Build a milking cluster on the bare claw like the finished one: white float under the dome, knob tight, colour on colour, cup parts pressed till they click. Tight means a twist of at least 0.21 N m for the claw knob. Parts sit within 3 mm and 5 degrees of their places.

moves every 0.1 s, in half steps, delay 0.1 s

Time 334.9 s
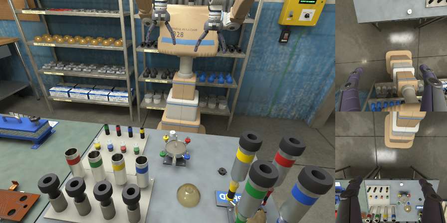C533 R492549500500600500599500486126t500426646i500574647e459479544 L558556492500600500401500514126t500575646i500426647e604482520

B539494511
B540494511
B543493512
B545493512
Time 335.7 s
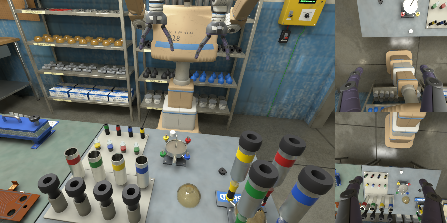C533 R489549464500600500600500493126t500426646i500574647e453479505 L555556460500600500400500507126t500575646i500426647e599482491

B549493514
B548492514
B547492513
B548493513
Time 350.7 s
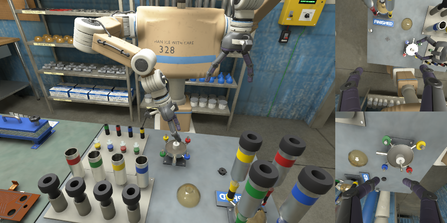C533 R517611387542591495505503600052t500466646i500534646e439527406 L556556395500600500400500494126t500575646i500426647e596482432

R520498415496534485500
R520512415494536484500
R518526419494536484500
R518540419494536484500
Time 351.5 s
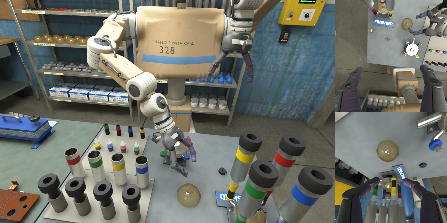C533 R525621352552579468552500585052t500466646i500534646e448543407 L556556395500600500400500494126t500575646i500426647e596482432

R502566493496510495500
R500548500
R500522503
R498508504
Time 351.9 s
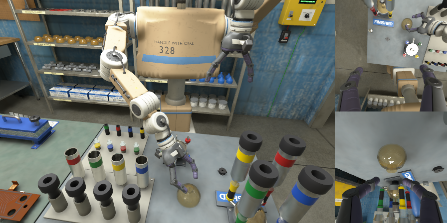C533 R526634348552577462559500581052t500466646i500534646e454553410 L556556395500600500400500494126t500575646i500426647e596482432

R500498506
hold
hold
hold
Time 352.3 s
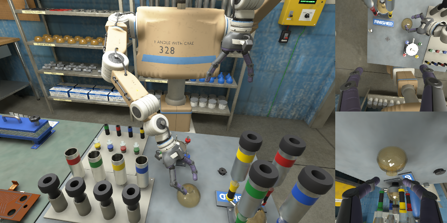C533 R526635348552577462559500581052t500466646i500534646e455554411 L556556395500600500400500494126t500575646i500426647e596482432

hold
R500496506
hold
R498496504
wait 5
R497506503t500504500i500496500
R497514503
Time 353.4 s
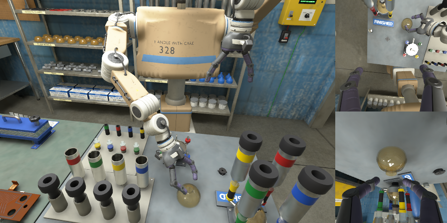C533 R526635348552577462559500581052t500466646i500534646e455554411 L556556395500600500400500494126t500575646i500426647e596482432

R498518504t500504500i500496500
R500514503t500504500i500496500
R498512504t500504500i500496500
R498506504t500504500i500496500
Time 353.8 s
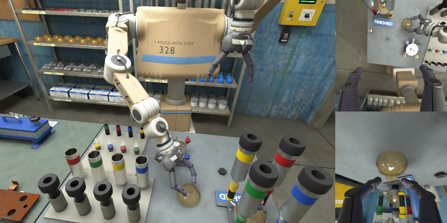C533 R526639348552577462559500581043t500471646i500530646e457557412 L556556395500600500400500494126t500575646i500426647e596482432

Rt500504500i500496500
Rt500504500i500496500
Rt500504500i500496500
Rt500504500i500496500
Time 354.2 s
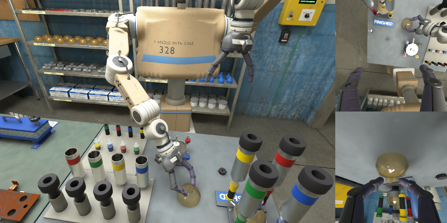C533 R525640348552577462559500581033t500476646i500525646e458558413 L556556395500600500400500494126t500575646i500426647e596482432

Rt500504500i500496500
Rt500504500i500496500
R498492504t500499500i500496500
R500474506t500507498i500489497
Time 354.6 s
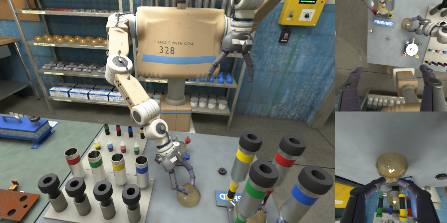C533 R525640348552577462559500581025t500480646i500522646e458558413 L556556395500600500400500494126t500575646i500426647e596482432

R498448510t500516493i500477490
R494422524t500524489i500469484e448448476
R488406542i500470485e431438477
R485406560502500499500t500523490i500470486e429440484
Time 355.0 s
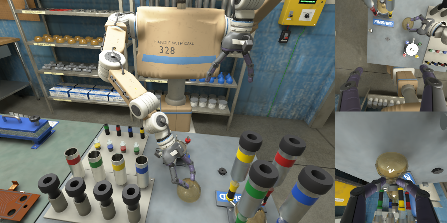C533 R525632350552577462559501581021t500481645i500519645e451552409 L557556395500600500400500494126t500575646i500426647e596482432

R484410574
R482420584
R481430589
R479438593
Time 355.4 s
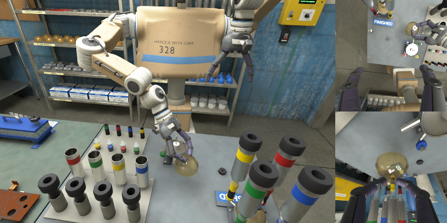C533 R522614364552576462559500580020t500482645i500519645e436541407 L556556395500600500400500494126t500575646i500426647e596482432

R479444599
R477456603e475472505
R477468603e485474504
R481496586e491496502
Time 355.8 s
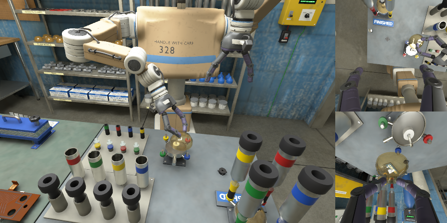C533 R517603383552576462559500580020t500482645i500519645e427534408 L556556395500600500400500494126t500575646i500426647e596482432

R488520563e497516503
R494542536501500502500
R497550515
R501550504
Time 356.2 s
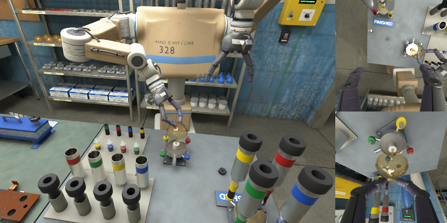C533 R514606396552576462559500581020t500482645i500519645e426536409 L556556395500600500400500494126t500575646i500426647e596482432

R498538501
R500520503
hold
hold
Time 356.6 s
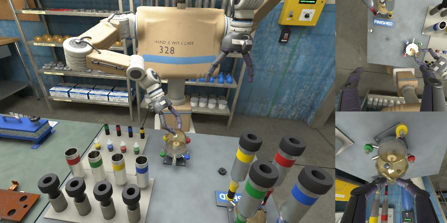C533 R514614396552577462559500581020t500482645i500519645e425544410 L556556395500600500400500494126t500575646i500426647e596482432

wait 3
R501498502
R503498500
hold
hold
R500496503
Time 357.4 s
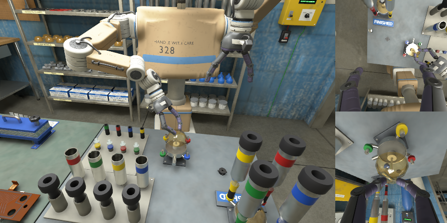C533 R514614396552577462559500581020t500482645i500519645e425544410 L556556395500600500400500494126t500575646i500426647e596482432

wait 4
R501502502
R500508500
R498512501498500501500
R498516501
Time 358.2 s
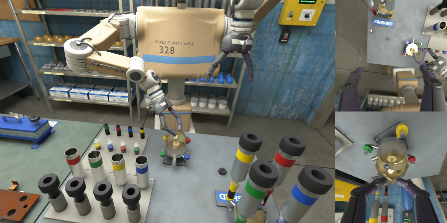C533 R514616396552577462559500581020t500482645i500519645e425545411 L556556395500600500400500494126t500575646i500426647e596482432

R501522502
R501528502
R500524503
R500518503
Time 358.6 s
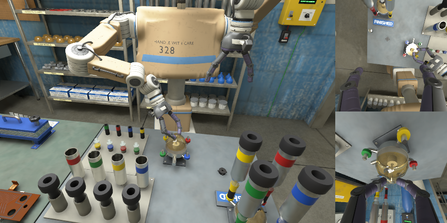C533 R514621396551577462559501581020t500482645i500519645e425548412 L556556395500600500400500494126t500575646i500426647e596482432

R500510503
hold
hold
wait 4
R501500502
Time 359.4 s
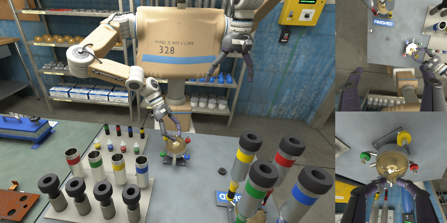C533 R514623396551577462559501581020t500482645i500519645e425551413 L556556395500600500400500494126t500575646i500426647e596482432

R501506502501500502500
R501510502
R500508503
R500504503
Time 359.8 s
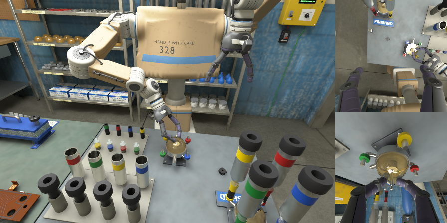C533 R514625396551577462559501581020t500482645i500519645e425551413 L556556395500600500400500494126t500575646i500426647e596482432

hold
hold
Rt500517493i500476490 L506522495500486503500t500495500i500506500e505510493
Rt500506498i500491498 L510548484502470506500t500488500i500512500e512518487
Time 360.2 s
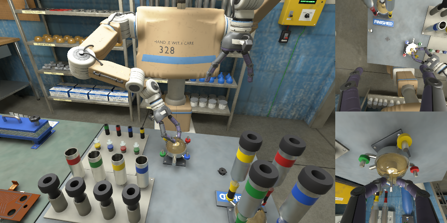C533 R514625396551577462559501581020t500482645i500519645e425552413 L556556395500600500400500493126t500574646i500426647e596482432

Rt500499500i500501500 L515572477502450509500t500488500i500512500e523536478
R501494502t500497500i500503500 L516586473503436513500t500490500i500511500e535556467
R501472502t500496500i500504500e505476490 L515590474503428513500t500493500i500511500
R497442503501500502500t500485500i500514500e507450484 L513584476503426513500t500495500i500511500
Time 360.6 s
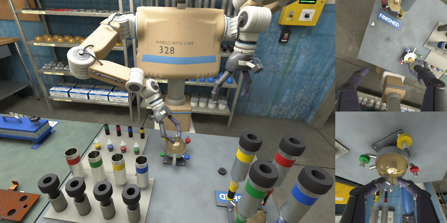C533 R514625396551577462559500580026t500479646i500522646e425552413 L559572389493600502410494457102t500560646i500441647e601489428

R480418504505502506500i500512500e502426480 L512578480503428513500t500495500i500511500
R457404505508506509500t500491500i500509500e491406484 L513578481502426514500t500494500i500511500
R431410506510510512500 L511574483502426514500t500493500i500511500
R414422507513510515500 L510570487503426513500t500492500i500511500
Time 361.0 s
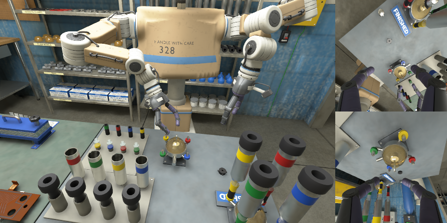C533 R509609396547580464561500579051t500466646i500533646e425538410 L561589384484599498444489418081t500553646i500455647e609503423

R401434507514510517500 L508572488503426513500t500492500i500505500
R397444506514510517500 L507572486503428513500t500492500i500505500
R391452508516510516500 L508576488503426513500t500492500
R390456509514510514500e425450553 L508576488503426513500t500492500i500503500
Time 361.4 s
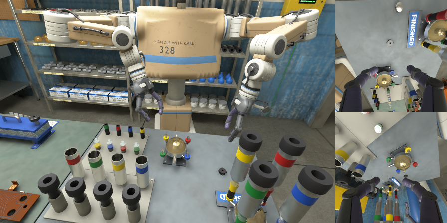C533 R489596397536588468567500575052t500466646i500534646e414522413 L563605381478597491494490401064t500543646i500463647e616517422

R388464510513510515500e427464556 L507578489503426513500t500496499i500509498
R391468508512508514500e433478560 L507582489503426513500t500485497i500526494
R407476508509506511500 L506590492502426514500t500498500i500499500
R427482507506506508500 L505596493502428514500
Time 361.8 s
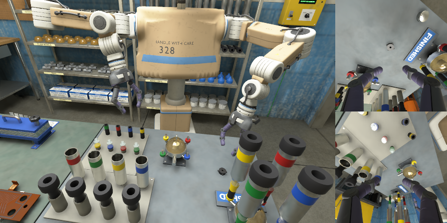C533 R466590399526593474571500570052t500466646i500534646e399515425 L564622378476595482546494411036t500531645i500478644e619531422

R460490505 L503594497502442512500
L502588499501456507500
R500498503501500502500 L501568502500476503500
L501544502
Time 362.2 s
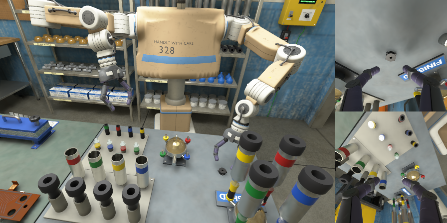C533 R459588399524594475573500569052t500466646i500534646e392515432 L565641377478594475575500434053t500535646i500465647e618546424

L501522502498500501500
hold
hold
L500496503
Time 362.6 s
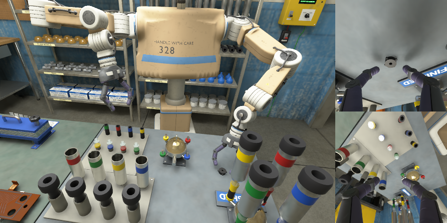C533 R459588400523594475573500569052t500466646i500534646e392515431 L565645377478594474576500435053t500535646i500465647e617551425

hold
hold
L500494503
L501494504
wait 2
